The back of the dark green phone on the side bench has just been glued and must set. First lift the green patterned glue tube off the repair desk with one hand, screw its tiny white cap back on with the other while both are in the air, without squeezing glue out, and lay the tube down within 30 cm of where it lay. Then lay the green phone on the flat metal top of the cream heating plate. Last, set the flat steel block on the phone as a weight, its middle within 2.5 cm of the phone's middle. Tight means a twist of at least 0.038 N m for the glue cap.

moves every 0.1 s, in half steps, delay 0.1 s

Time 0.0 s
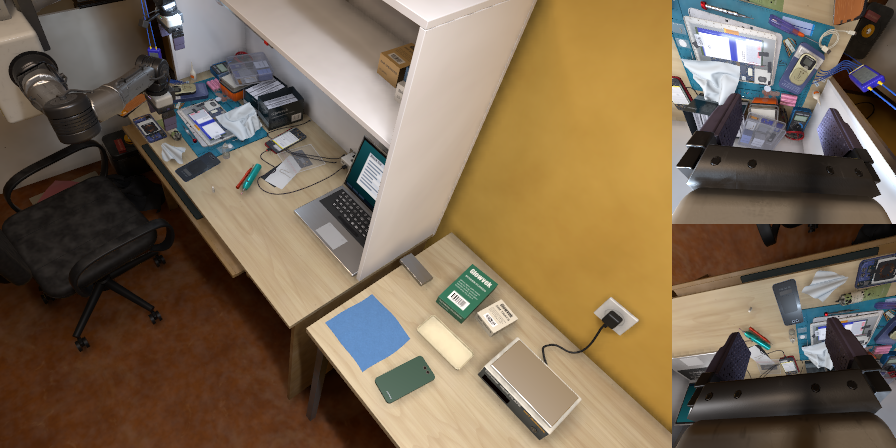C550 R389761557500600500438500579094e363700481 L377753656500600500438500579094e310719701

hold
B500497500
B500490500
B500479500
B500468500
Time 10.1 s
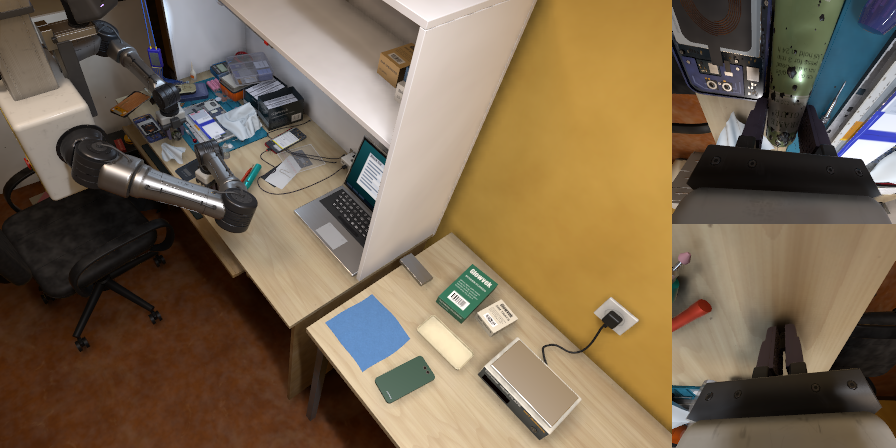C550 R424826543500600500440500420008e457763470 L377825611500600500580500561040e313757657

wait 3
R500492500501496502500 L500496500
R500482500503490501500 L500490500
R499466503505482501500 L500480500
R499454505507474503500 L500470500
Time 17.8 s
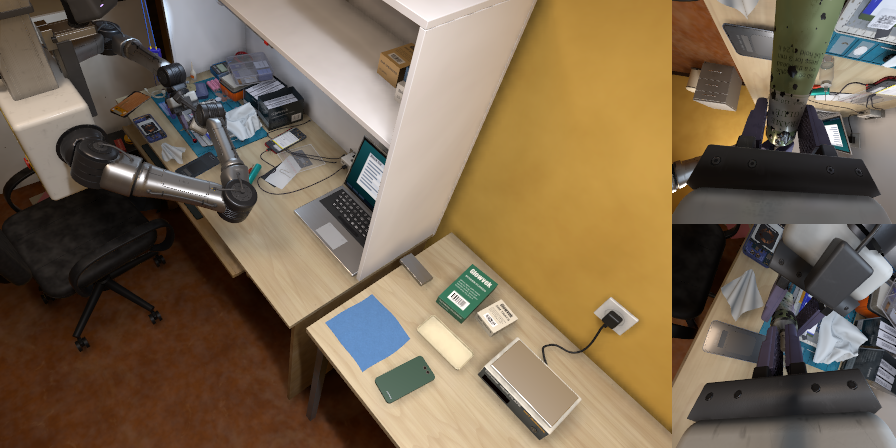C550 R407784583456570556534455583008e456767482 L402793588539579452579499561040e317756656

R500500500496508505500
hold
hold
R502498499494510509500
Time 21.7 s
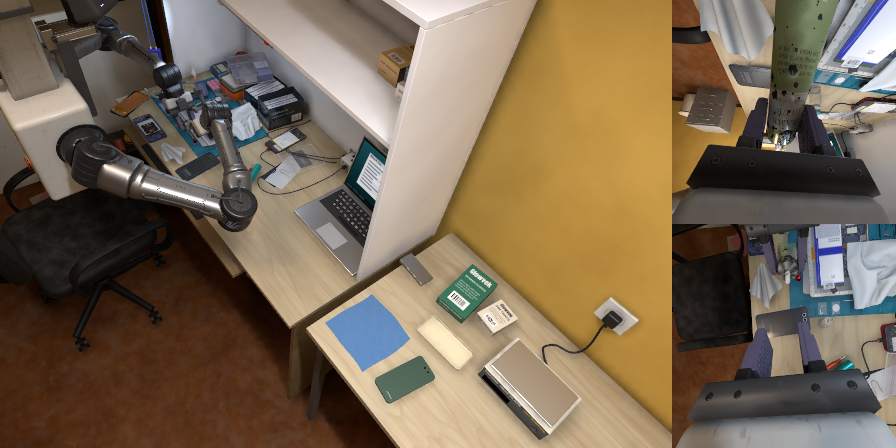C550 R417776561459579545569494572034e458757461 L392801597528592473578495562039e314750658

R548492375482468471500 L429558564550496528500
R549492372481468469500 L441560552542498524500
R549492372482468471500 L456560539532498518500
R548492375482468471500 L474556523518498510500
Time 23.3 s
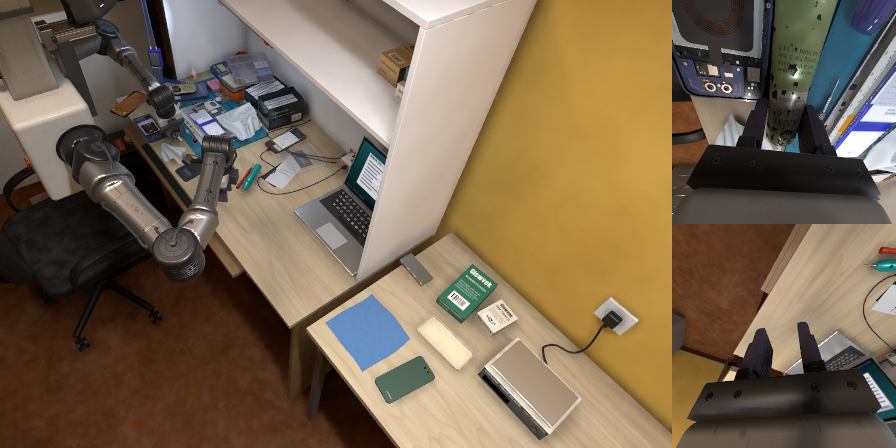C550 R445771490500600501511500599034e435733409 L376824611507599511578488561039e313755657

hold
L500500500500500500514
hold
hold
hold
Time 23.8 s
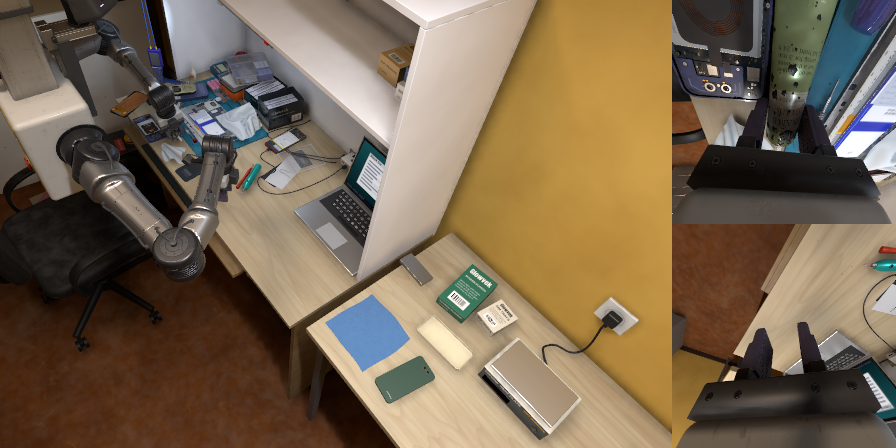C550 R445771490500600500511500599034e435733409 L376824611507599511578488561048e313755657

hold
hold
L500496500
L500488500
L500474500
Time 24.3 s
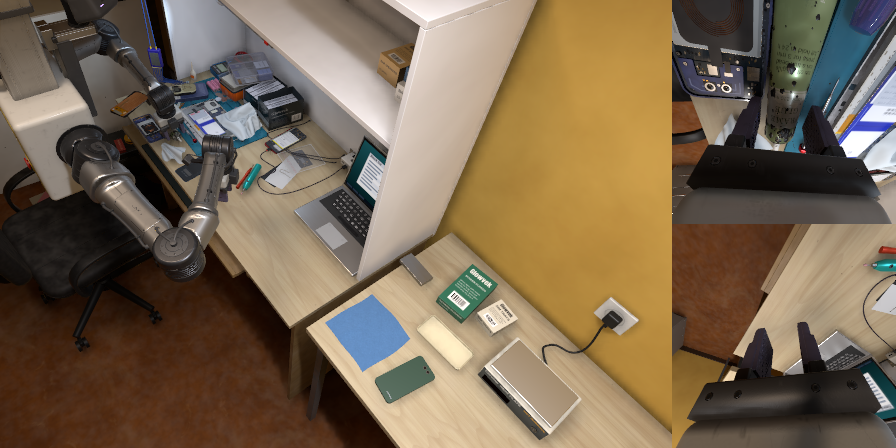C550 R445771490500600500511500599034e435733409 L376824611507599511578488561053e313755657

L498458501
L492440502
L482424501
L473410502
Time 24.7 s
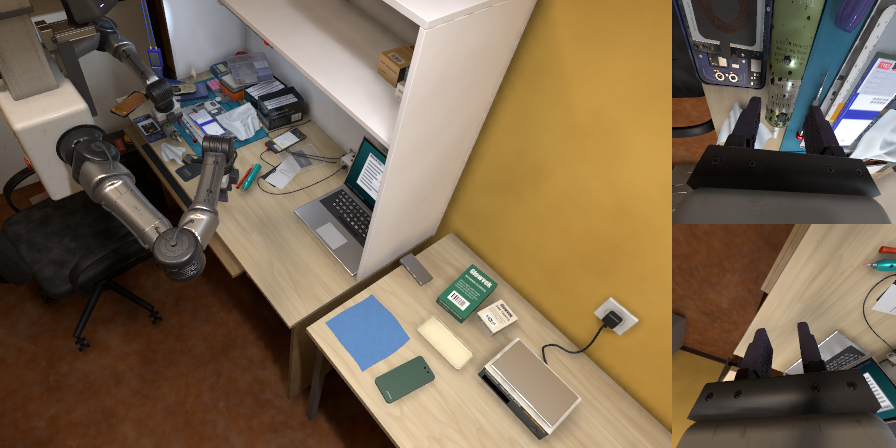C550 R445771490500600500511500599034e435733409 L375814611507599511578488561053e311749659

L463402501e464440515
L457398503
L453396503
L454402502
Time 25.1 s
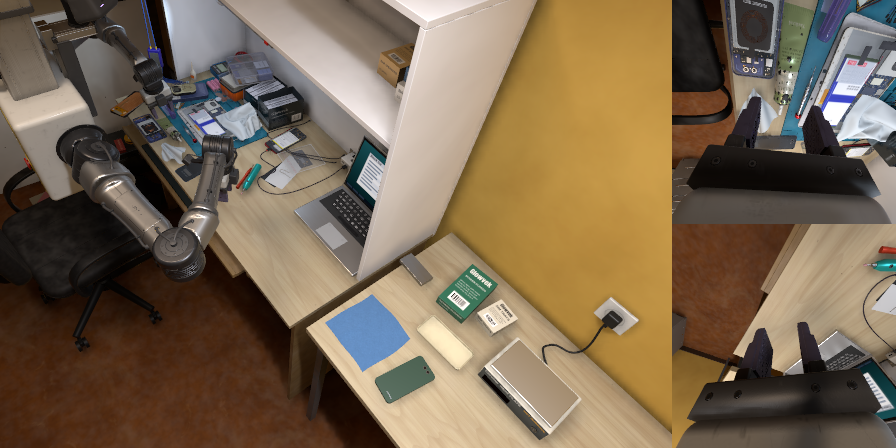C550 R445771490500600501511499599034e435733409 L368793612507599511578487561053e303737661

L459412502
L469432503
L478452502
L488474500
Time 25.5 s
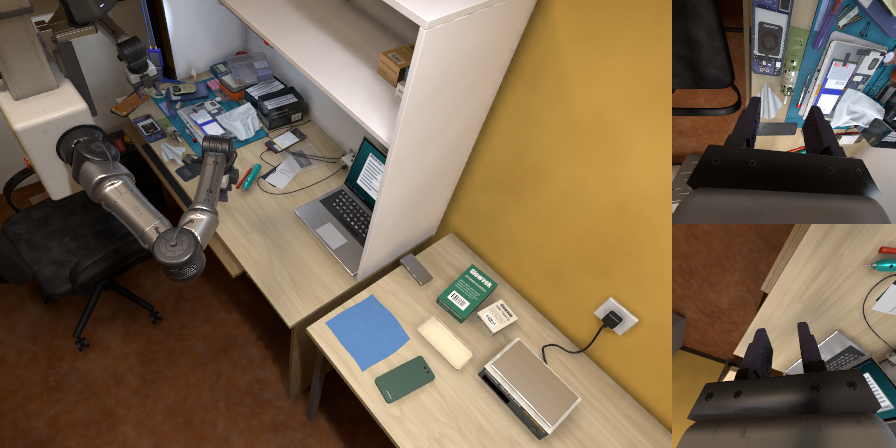C550 R445771490500600501511499599034e435733409 L360776612507599511578487561053e295730662

L496488500
hold
hold
hold
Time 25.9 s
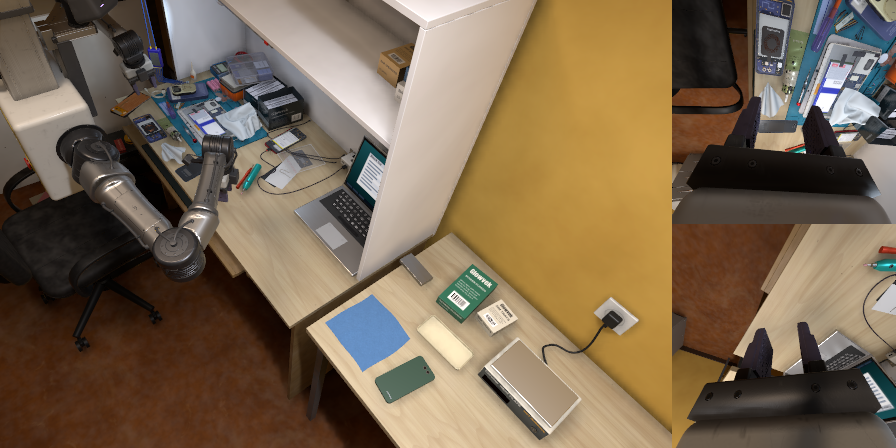C550 R445771490500600500511500599034e435733409 L359774612507599511578488561053e295729662

B500499500
B500496502
B500490504
B500484507
B500479509
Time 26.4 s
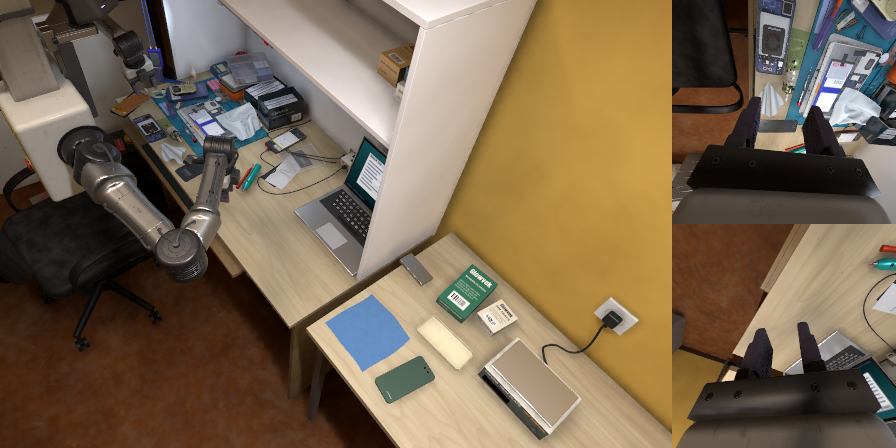C550 R446771490500600501511499599034e436733409 L359774611507599511578488562053e295729660

B500473511
B500468513
B499463515
B498458517
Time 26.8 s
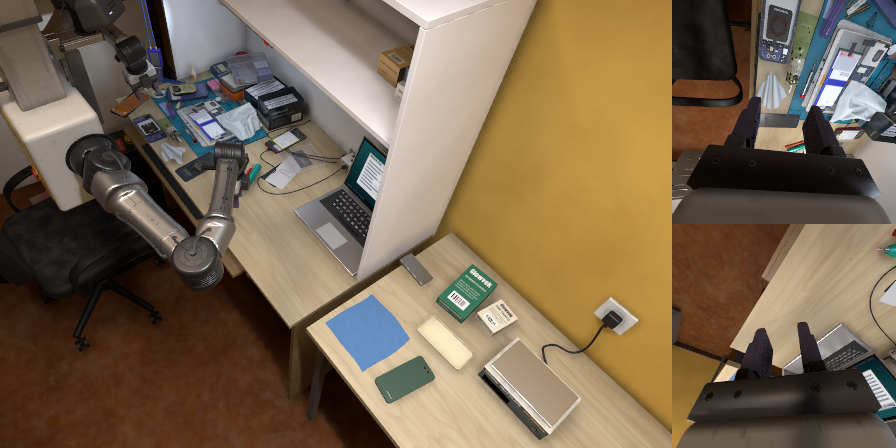C550 R455771485500600500507500600034e446733404 L364774603507599511576488564053e297729651

B497454518
B497449520
B496445522
B495441524
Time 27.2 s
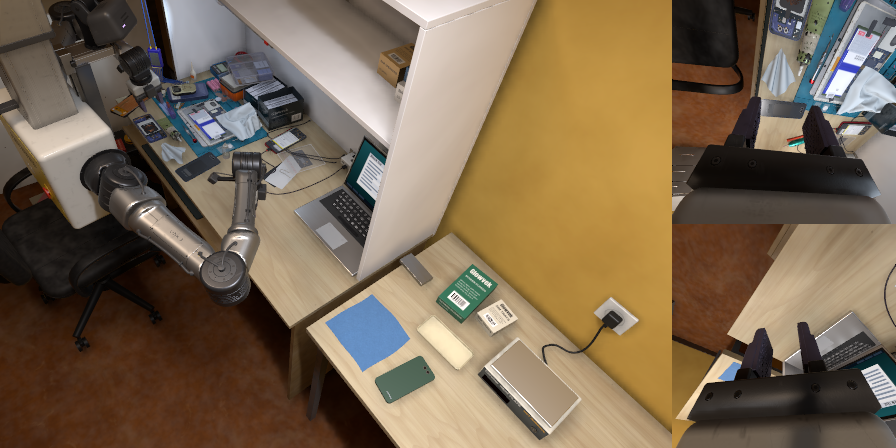C550 R470771474500600500501500600034e468733393 L371774586506599512571488569053e302729629

B493438526
B491435527
B490432527
B489429528
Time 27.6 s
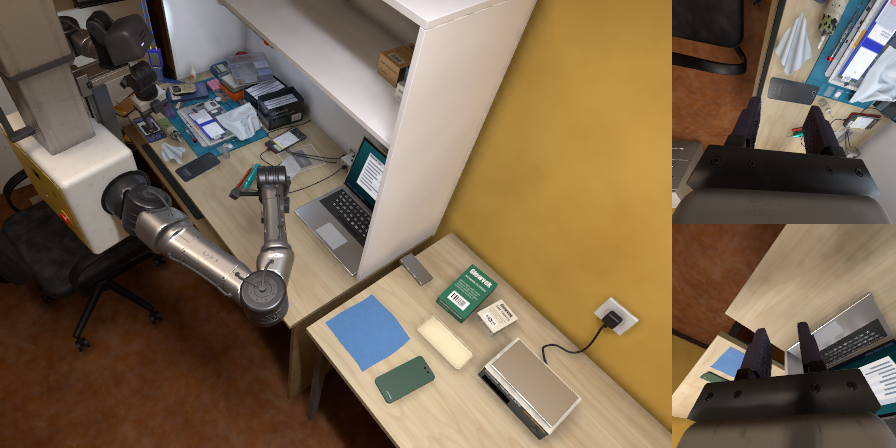C550 R487771462500600500493500600034e492733381 L380774567505599512566488574053e308729604

B487427529
B484426530
B482425531
B481424531
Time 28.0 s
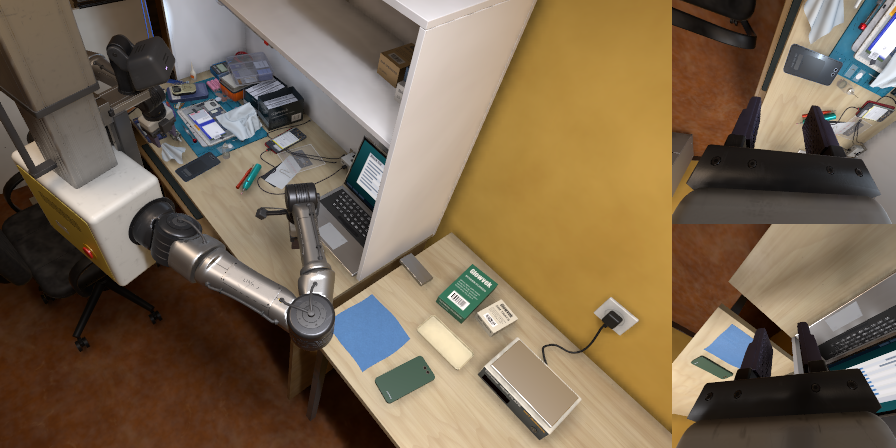C550 R506771448500600500485500599034e518733368 L391774543504599512559488580053e316729574

B480425531
B477425531
B476427530
B475428530
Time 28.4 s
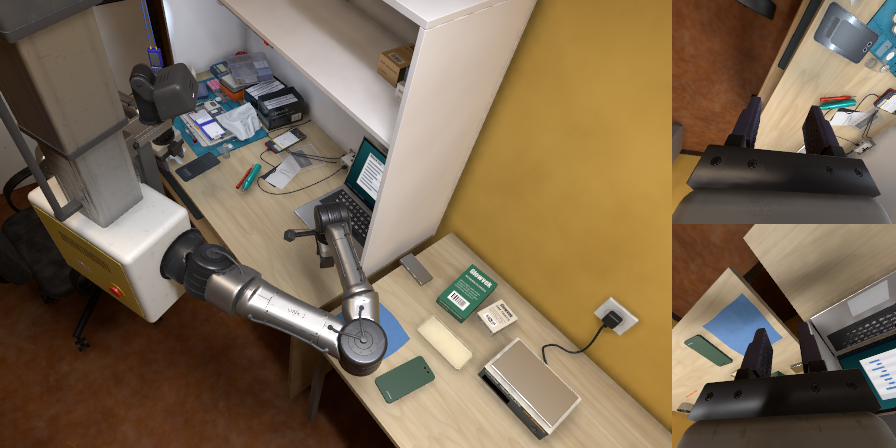C550 R525771434500600500476500597034e544733354 L402774518503599513552488585053e325729542

B474430530
B472432530
B472435528
B472438527
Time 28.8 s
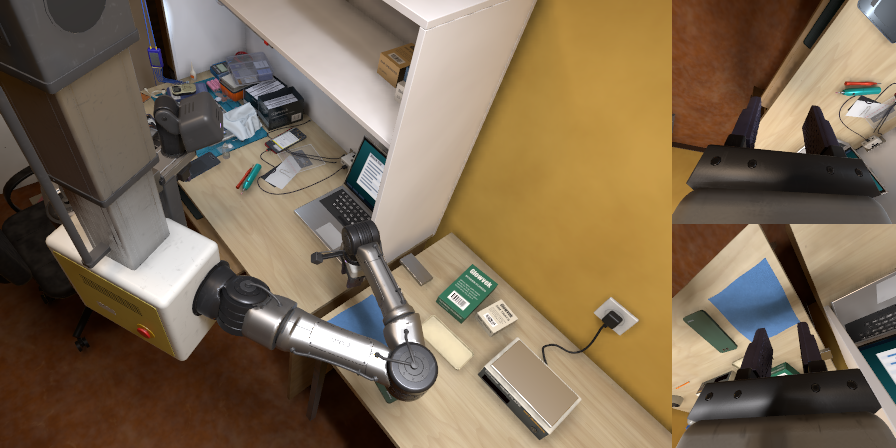C550 R542771420500600500468500595034e567733343 L412774493502599513545488589053e333729511

B472441526
B472445525
B473448523
B474453522
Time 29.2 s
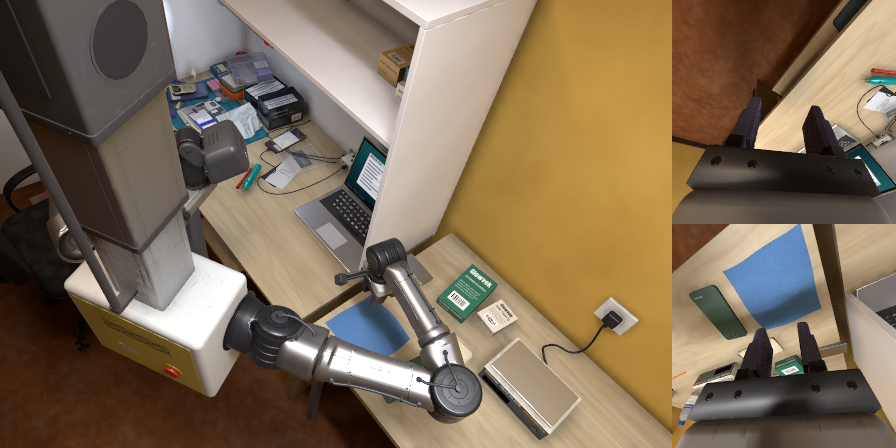C550 R556771408500600500461500592034e587733333 L421774472501599513538488592053e341729484

B476458520
B477462518
B479466516
B481470515
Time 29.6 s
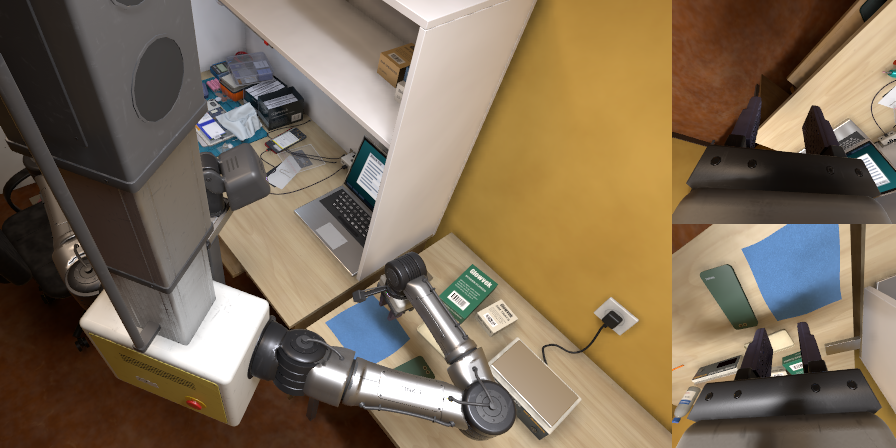C550 R564771400500600500457500590034e597733327 L427774458500599513534488593053e345729468

B484474513
B487479510
B489484508
B492489506
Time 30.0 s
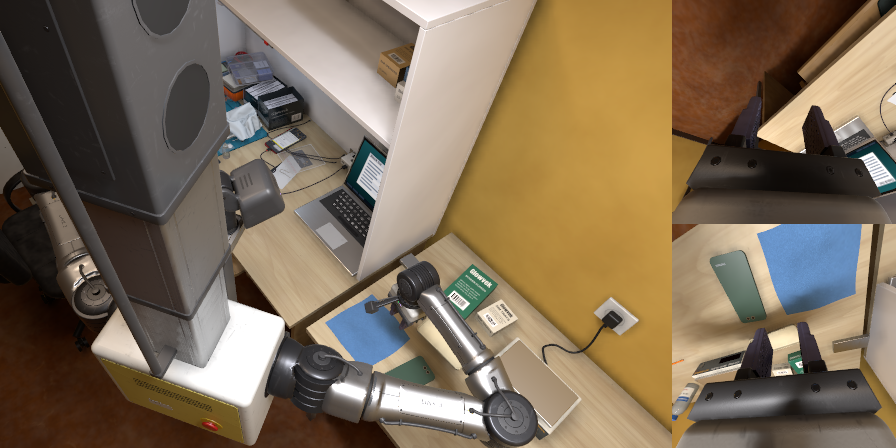C550 R571770395500600500453500588034e608733322 L431774447500599513530488595053e350729451

B495493504
hold
hold
hold
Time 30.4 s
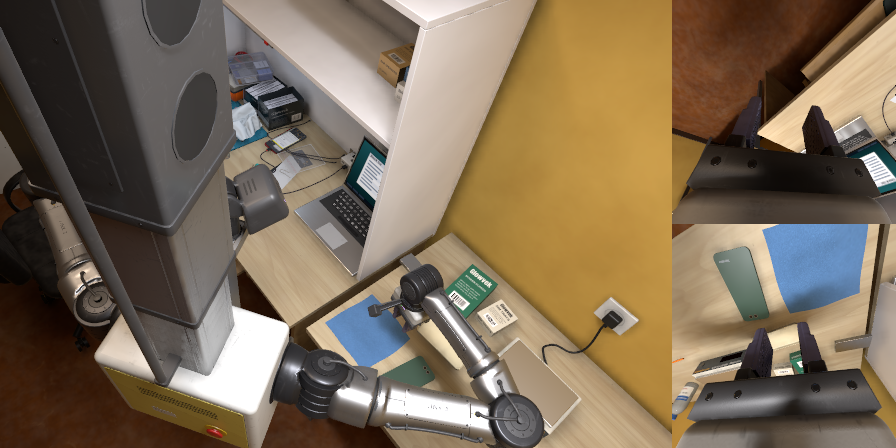C550 R572771394500600500453500588034e609733321 L431774445500599513530488595053e351729449

R500500500
hold
hold
hold
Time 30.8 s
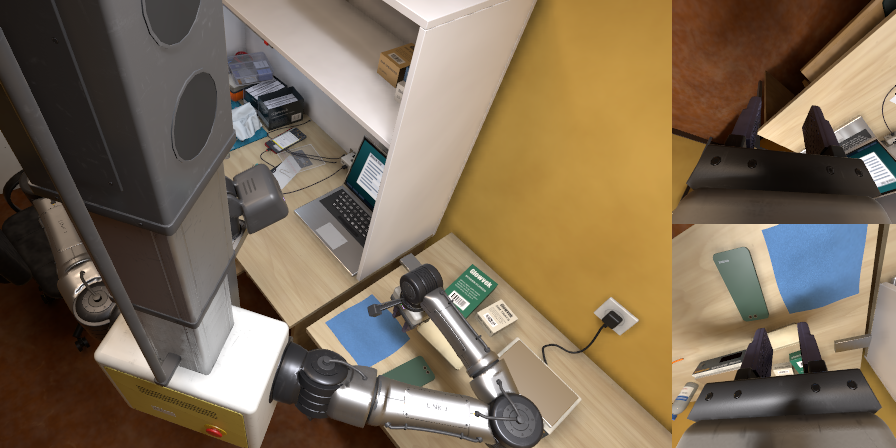C550 R572771394500600500453500588034e609733321 L431774445500599513530488595053e350729449

R500502500500500500540
R504510491500500500540
R507522481500500500540
R514540466500500500540
R518558452500500500540
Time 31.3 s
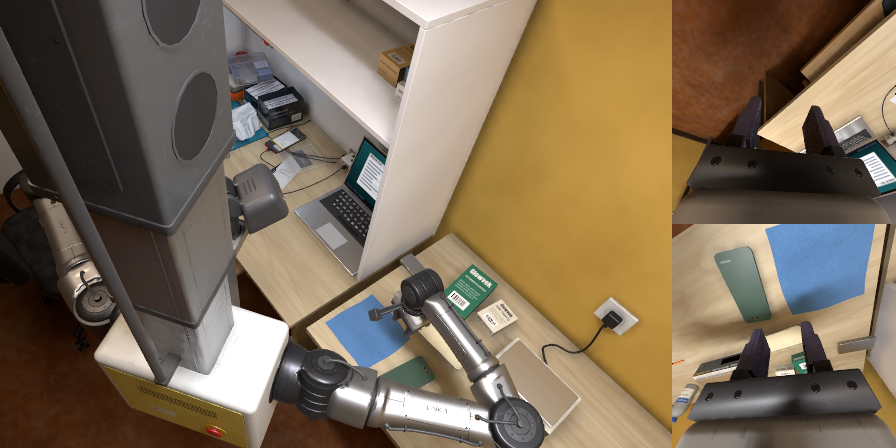C550 R573775390500600500453499588050e608731316 L431774445500599513530488595053e350729449

R524574439500500500540
R527584432500500500535
R525588438
R519586451
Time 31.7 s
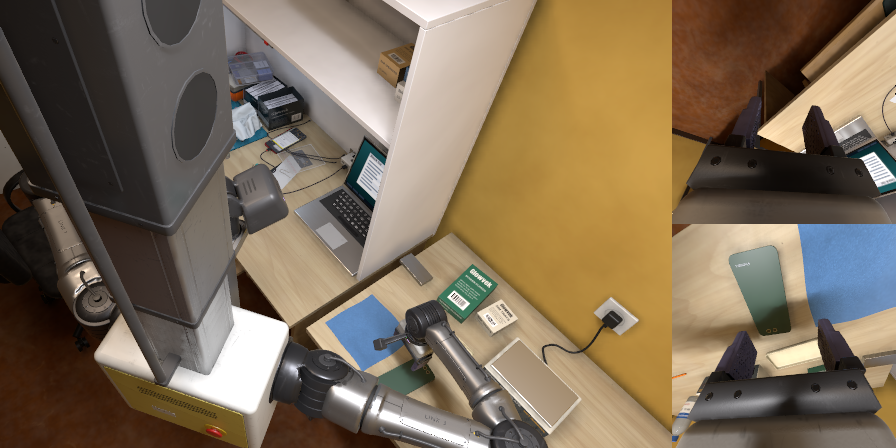C550 R578792377500600500453500588086e603724303 L431774445500599513530488595053e350729449

R514576468
R507562481
R503544493
R502528499
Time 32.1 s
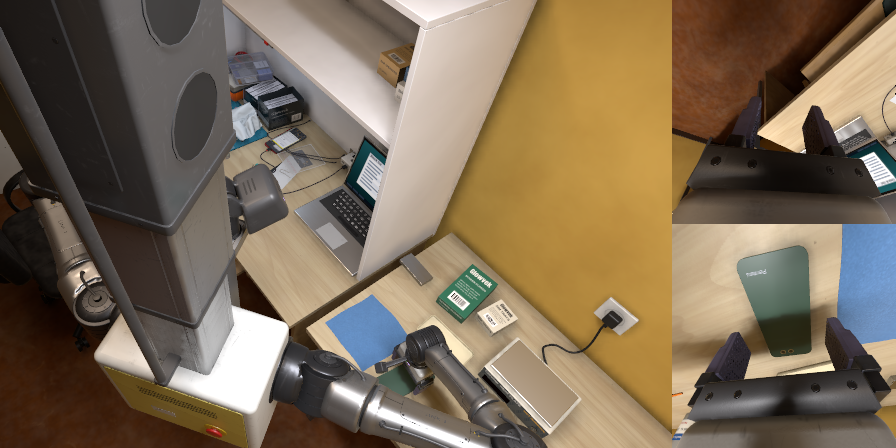C550 R580805373500600500453500588094e603723303 L431774445500599513530488595053e350729449

R500512500
hold
hold
R500500500
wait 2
R500508500
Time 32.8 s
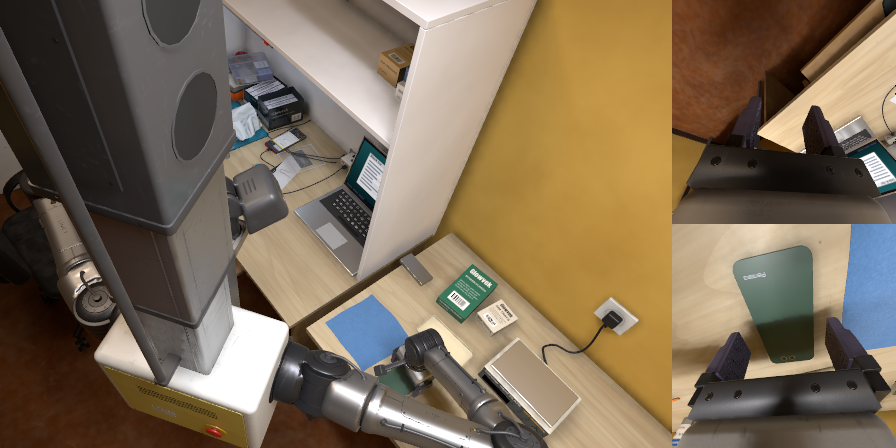C550 R580807373500600500453500588094e604724303 L431774445500599513530488595053e351729449

R498518501499502498500
R498526501
R499530503
R500526500
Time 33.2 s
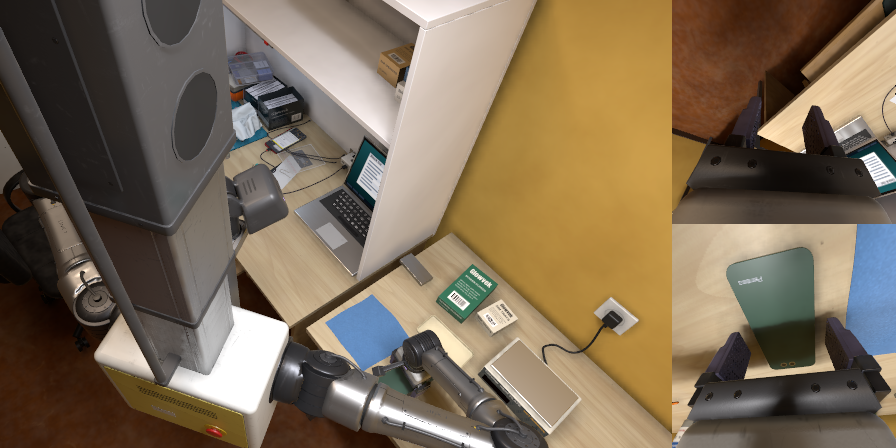C550 R580812373500600500454500589094e605726306 L431774445500599513530488595053e350729449

R500516500
R500508500
hold
hold
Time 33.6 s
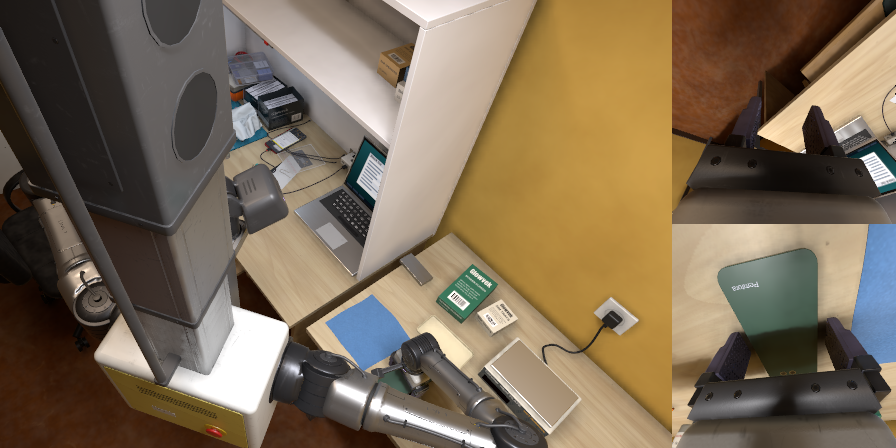C550 R580814373500600500453500589094e605727307 L431774445500599513530488595053e351729449

hold
R500500500500500500460
R500500500500500500460
R500500500500500500460
hold
R500500500500500500460
R500500500500500500460
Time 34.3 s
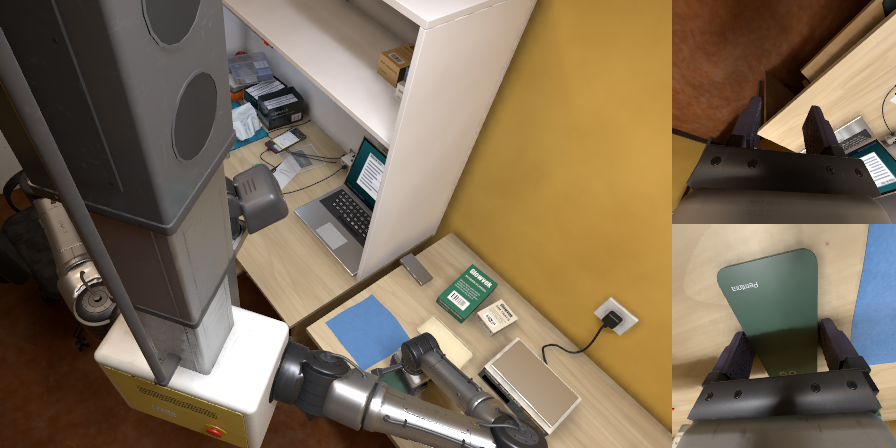C550 R580814373500600500453500589075e605727307 L431774445500599513530488595053e351729449

R500500500500500500460
R500500500500500500490
R500494500500500500490
R500488500500500500490
R507472500500496500500
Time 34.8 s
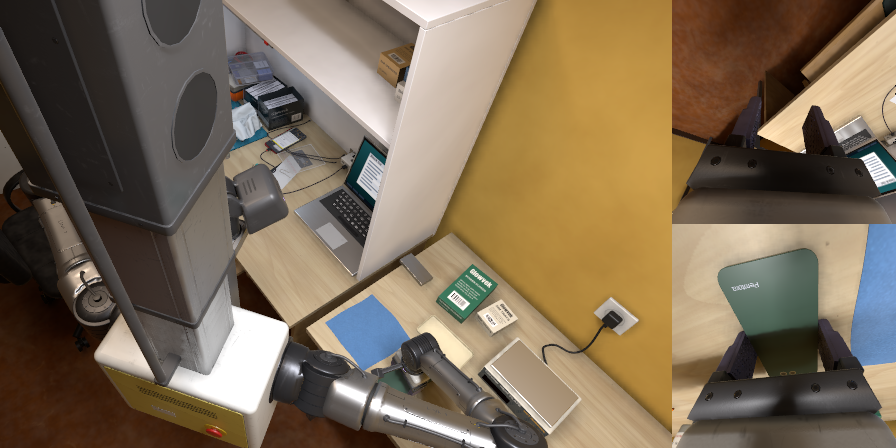C550 R580814373500600500453500589075e605727307 L431774445500599513530488595053e350729449

R516454500500492500500e489482474
R534434498500482500500e482474462
R552422497500472500500e478466455
R572420496500462500500e476466456
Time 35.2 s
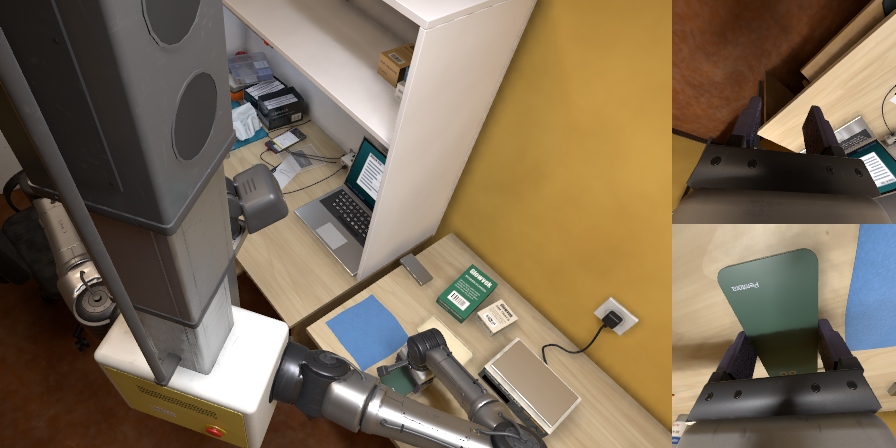C550 R585803373500600500445500584075e602721300 L431774445500599513530488595053e350729449

R586428495500452500500e478474464
R597446495499444498500
R604464493499438498500
R608480493500432500500
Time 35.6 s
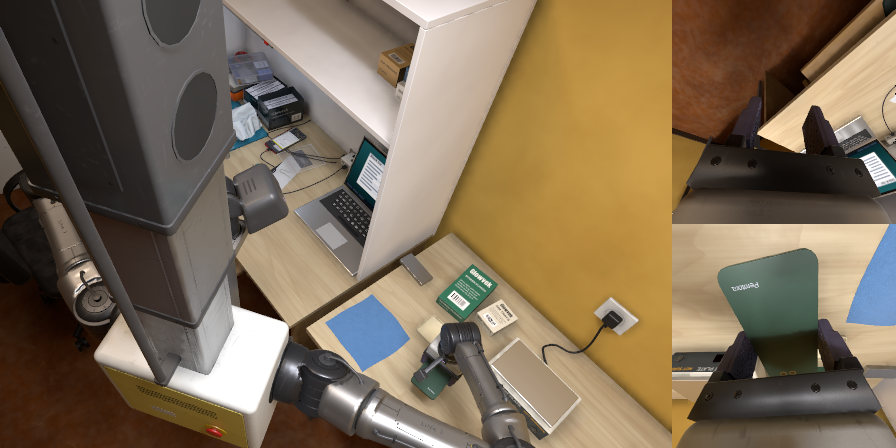C550 R603790372501600500420501560075e598717294 L431774445500599513530488595053e350729449

R610492492500430500500
R612498493500428500500
R612500493501428497500
R612500493501428497500e516524526
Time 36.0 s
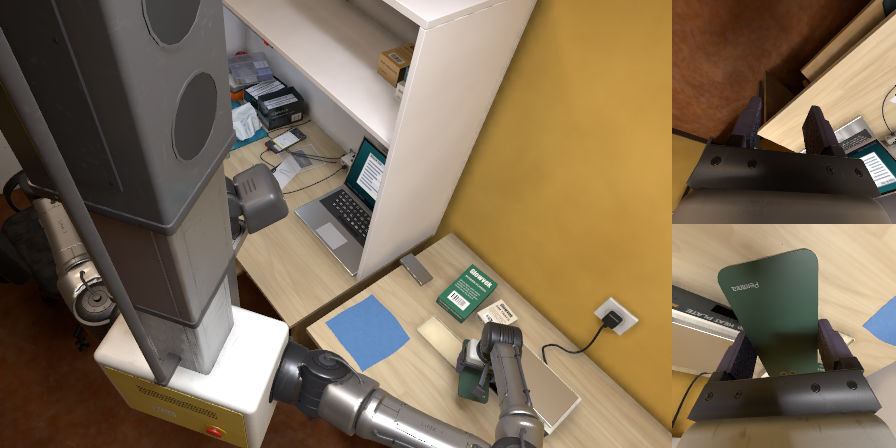C550 R626788370499600500401499514075e600719297 L431774445500599513530488595053e350729449

R612502493499428498500e518530529
R608502493499432498500
R602504494499436498500
R588510496499444498500
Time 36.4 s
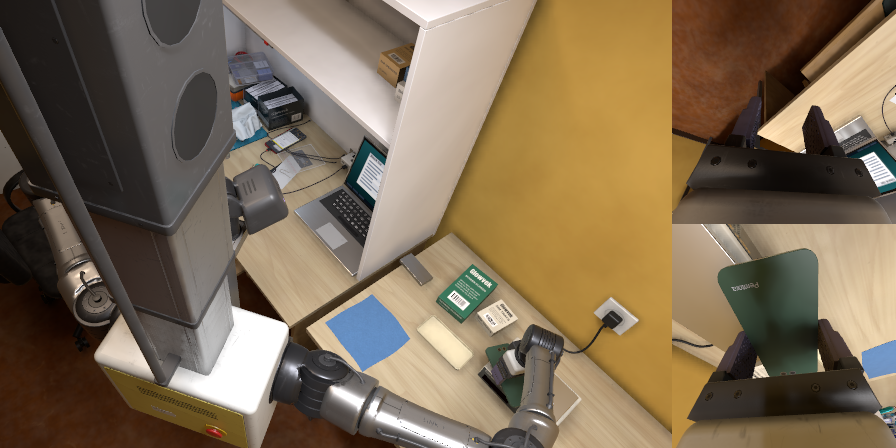C550 R648788368500600501406500465075e604725303 L431774445500599513530488595053e350729449

R572514496500456500500
R550514498499470498500
R531514500499484498500
R514510501499492498500
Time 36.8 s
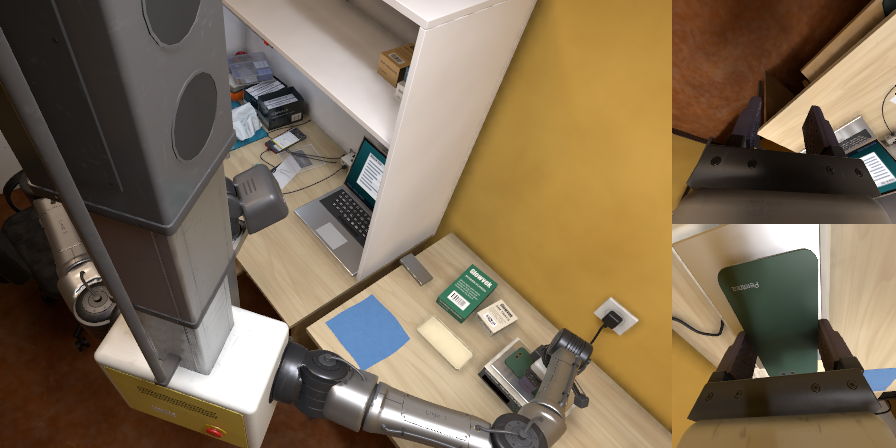C550 R662791367500600500420500440075e606729310 L431774445500599513530488595053e350729449

hold
hold
hold
R504506500
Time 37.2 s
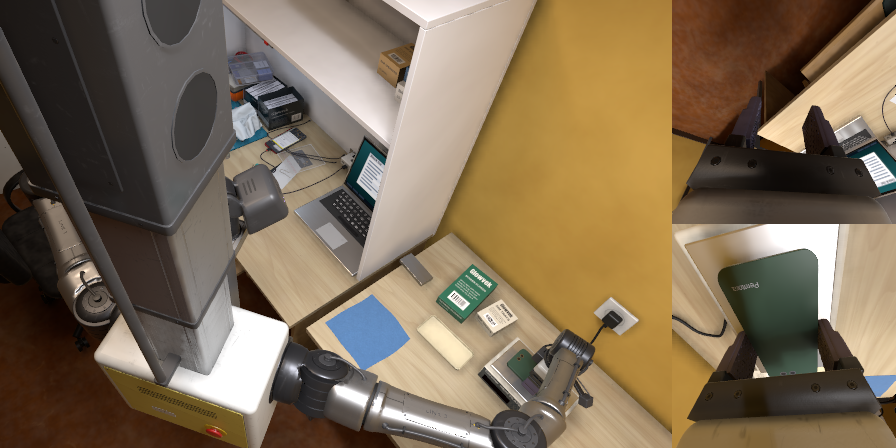C550 R663792367500600500421500438075e607729310 L431774445500599513530488595053e351729449

R509512499500498500500
R510516501
R509518499
R504516500
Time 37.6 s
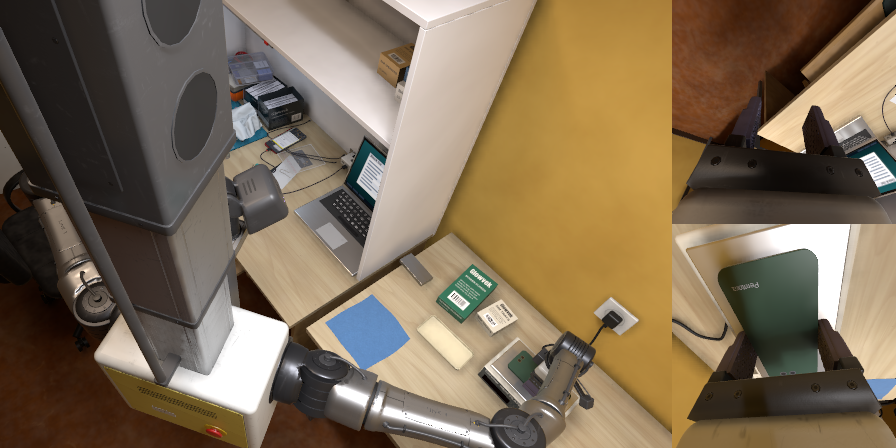C550 R664794367500600500422500438075e607730312 L431774445500599513530488595053e351729449

R502510499
hold
hold
R500502500500500500512
hold
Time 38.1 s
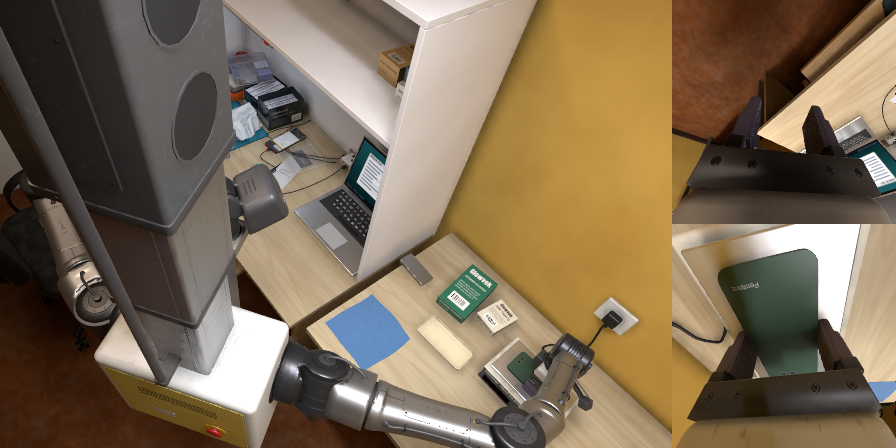C550 R665796367500600501422500438075e607731312 L431774445500599513530488595053e350729449

hold
hold
R500498500
R500490500
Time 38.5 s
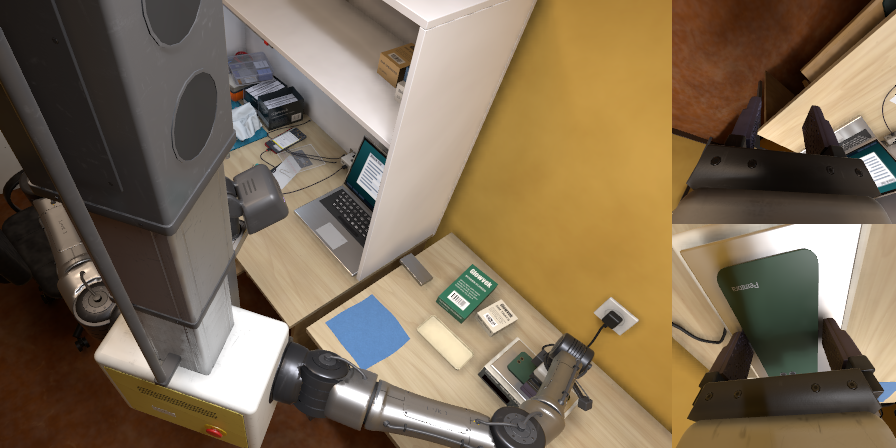C550 R665797367500600501422500438087e607731312 L431774445500599513530488595053e350729449

R498482504
R489472513
R478464530
R464464552
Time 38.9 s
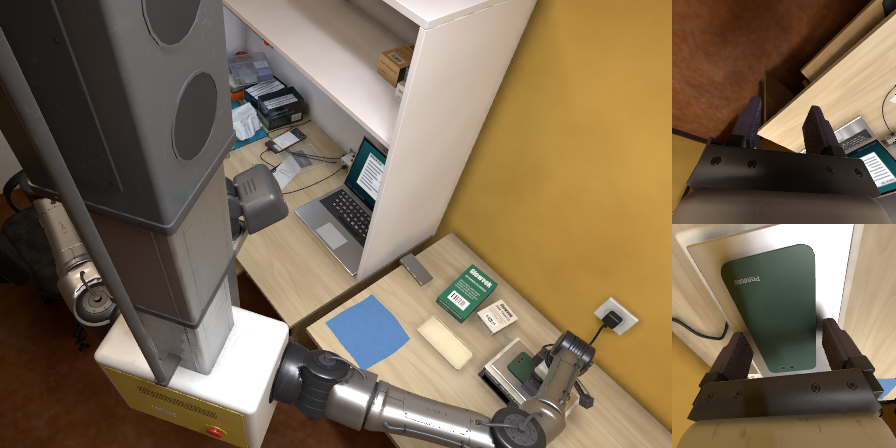C550 R664793368500600500422500438087e607730312 L431774445500599513530488595053e351729449

R450470572500502500500
R436484588500504500500
R430492596
R427498603501502502500
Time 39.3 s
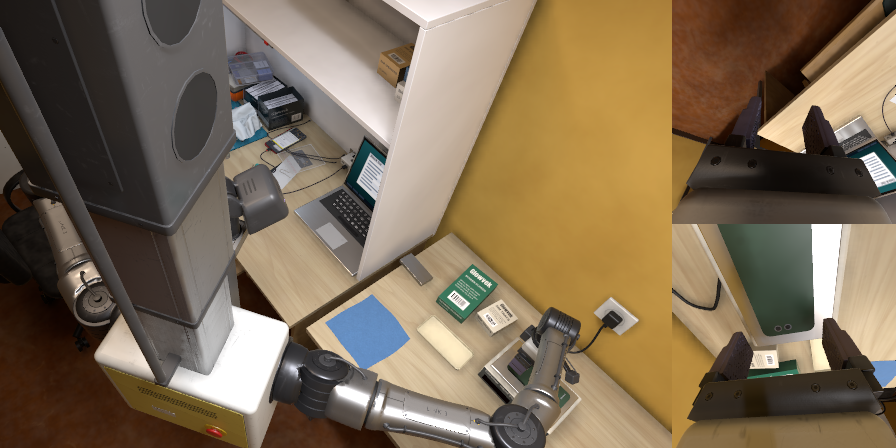C550 R652787384500600500421501439087e608733317 L431774445500599513530488595053e351729449

R427500603501504502500
R427500603500504500500
R426500601500504500500e507526570
R426500601e504524577
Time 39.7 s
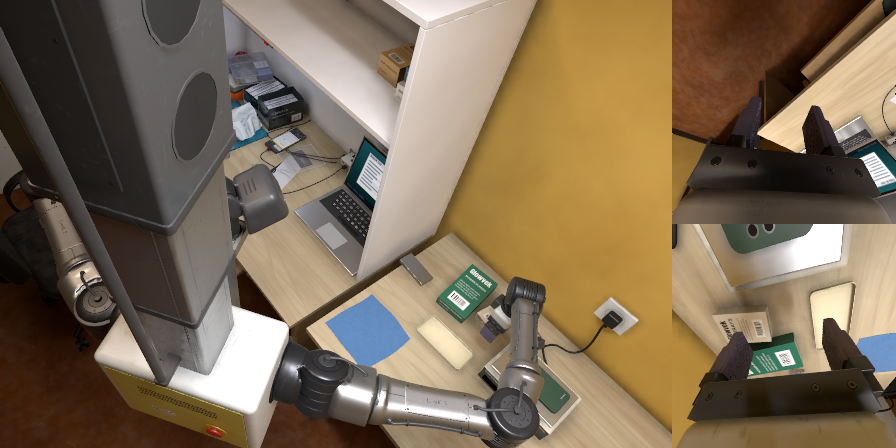C550 R637787406500600500419500441087e610739330 L431774445500599513530488595053e351729449

R427500603500504500500e500524582
R427502603500504500500
R426500601500504500500
R427502600
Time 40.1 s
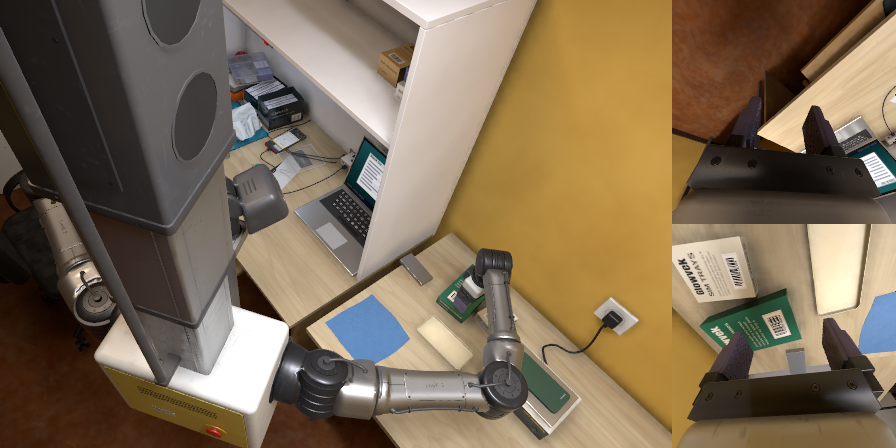C550 R624787424500600501418501443087e610743343 L431774445500599513530488595053e351729449

R427504600500504500500
R430516596
R434530591
R441550580
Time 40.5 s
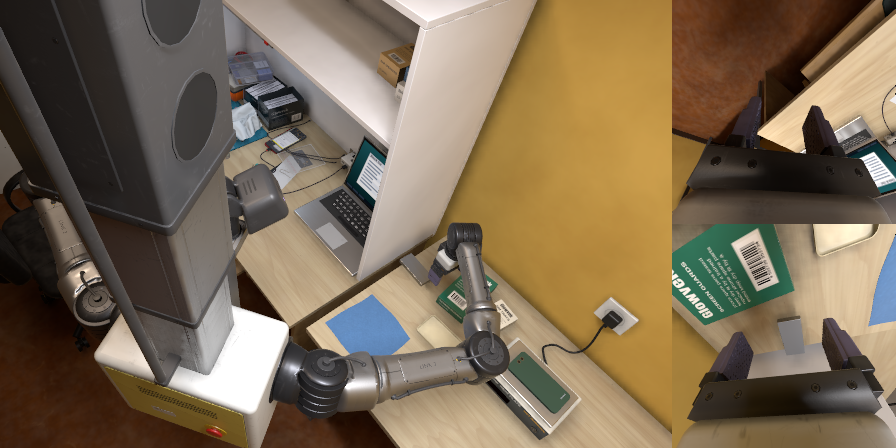C550 R607789447500600500416500445087e604749368 L431774445500599513530488595053e351729449

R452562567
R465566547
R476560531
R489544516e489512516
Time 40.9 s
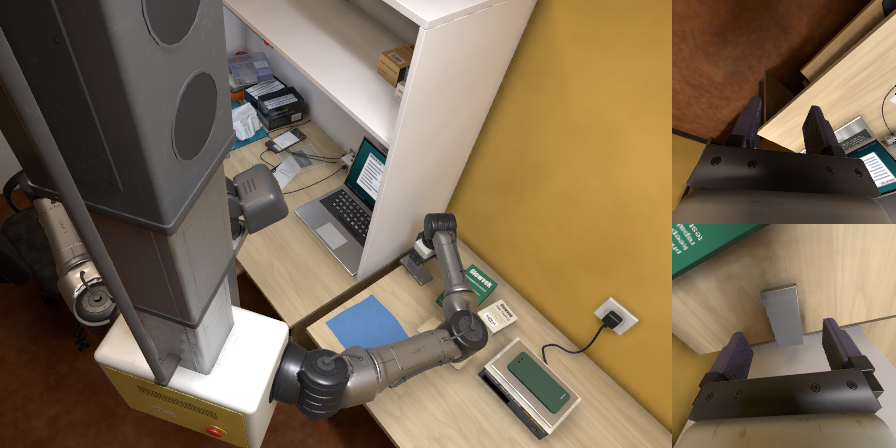C550 R598800459500600500417500445087e600754377 L431774445499599513530488595053e351729449

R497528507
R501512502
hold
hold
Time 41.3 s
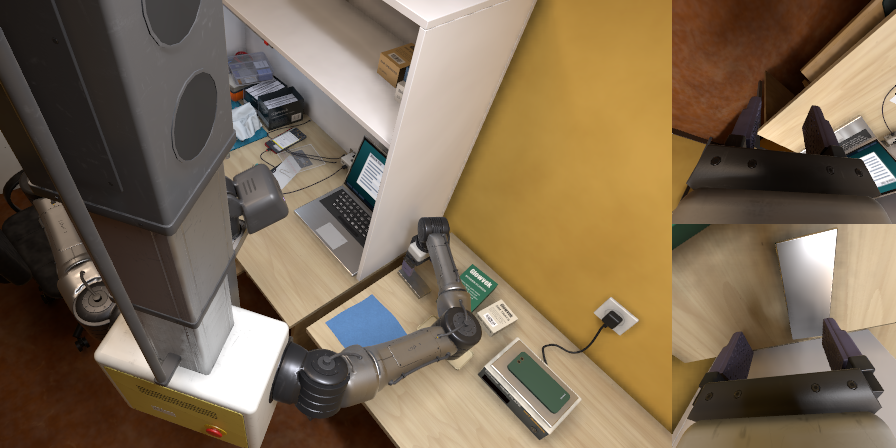C550 R597806461500600500416500445087e598756380 L431774445500599513530488595053e351729449

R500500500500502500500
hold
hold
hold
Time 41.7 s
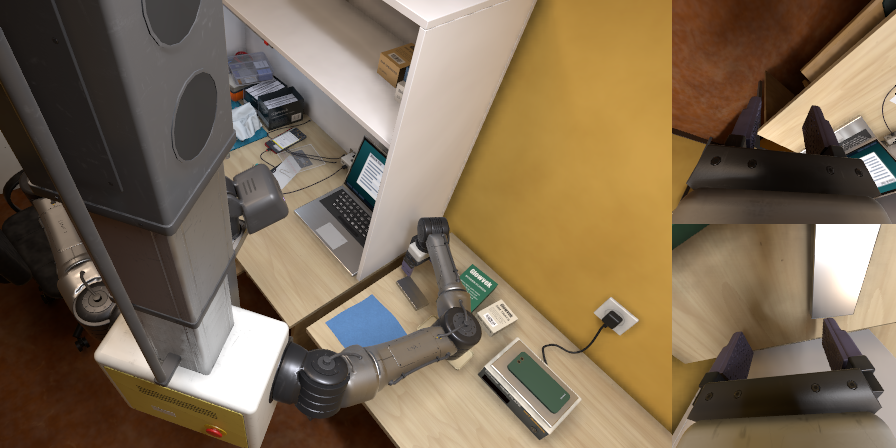C550 R597806461500600500416500446087e598756380 L431774445500599513530488595053e350729449

R497500488
R493500474
R489502451500502500500
R486502434500504500500
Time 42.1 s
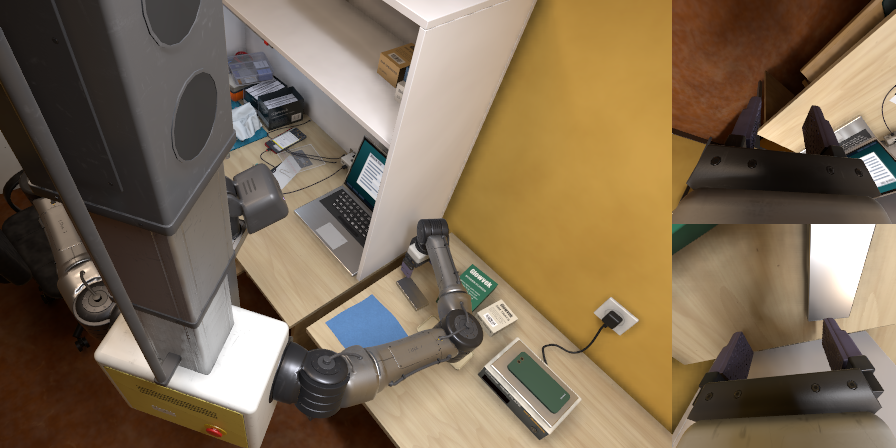C550 R596806459500600500416500446087e599756377 L431774445500599513530488595053e350729449

R483502426
R483502429500504500500
R486500443
R492500463
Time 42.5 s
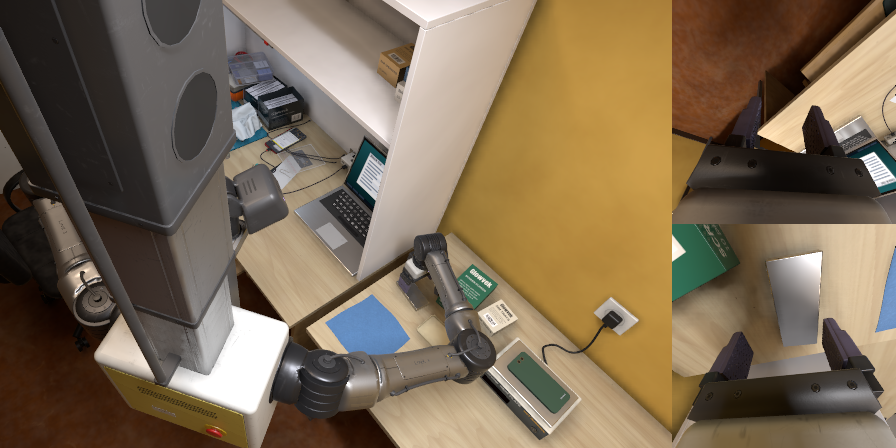C550 R592807443501600501415501448087e605755361 L431774445500599513530488595053e350729449

R496500481
hold
hold
hold
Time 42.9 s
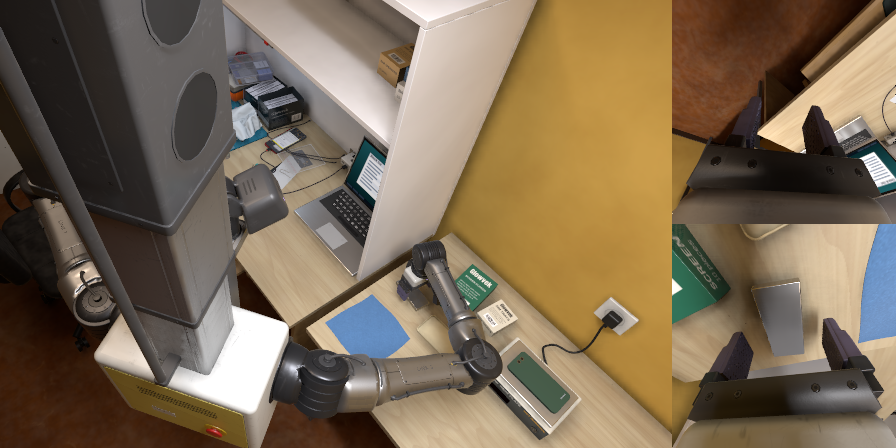C550 R592807440501600501414501448087e606755359 L431774445500599513530488595053e350729449

R500508500500502500500
R499518498
R498526497500504500500
R498530497
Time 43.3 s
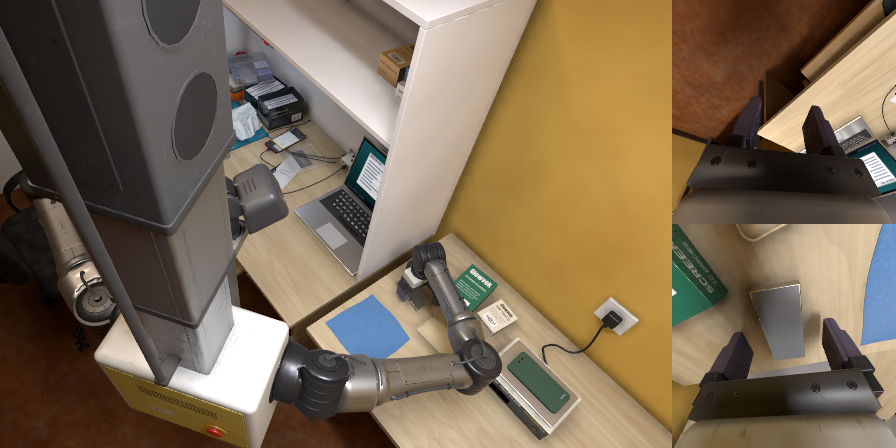C550 R592810440501600501414501450087e605756359 L431774445500599513530488595053e351729449

R499526498
R500518500
hold
hold
